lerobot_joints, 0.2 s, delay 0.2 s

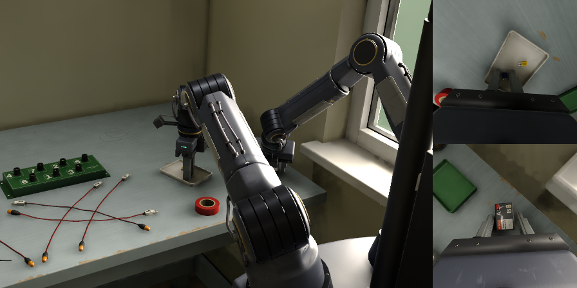R joints -13 60 3 86 97 -45 110, 623 -129 19, 48 -31 -82, -54 -84 0, 50. L joints -9 73 -4 41 -17 69 67, 664 112 16, 0 0 -100, 79 -61 0, 20. Torso joints 493. Camera -691 668 809, 82 -38 -43, -40 -91 6
{"right_j1.pos": -12.6, "right_j2.pos": 59.6, "right_j3.pos": 3.2, "right_j4.pos": 86.0, "right_j5.pos": 96.9, "right_j6.pos": -45.2, "right_j7.pos": 109.6, "right_grip.pos": 46, "left_j1.pos": -9.4, "left_j2.pos": 73.3, "left_j3.pos": -4.4, "left_j4.pos": 41.5, "left_j5.pos": -16.7, "left_j6.pos": 68.8, "left_j7.pos": 66.9, "left_grip.pos": 18, "t1.pos": 492.7}

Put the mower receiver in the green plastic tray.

{"right_j1.pos": -12.5, "right_j2.pos": 59.9, "right_j3.pos": 3.2, "right_j4.pos": 85.7, "right_j5.pos": 96.9, "right_j6.pos": -45.1, "right_j7.pos": 109.5, "right_grip.pos": 42, "left_j1.pos": -9.5, "left_j2.pos": 73.5, "left_j3.pos": -4.6, "left_j4.pos": 41.2, "left_j5.pos": -16.9, "left_j6.pos": 68.8, "left_j7.pos": 67.0, "left_grip.pos": 14, "t1.pos": 492.7}
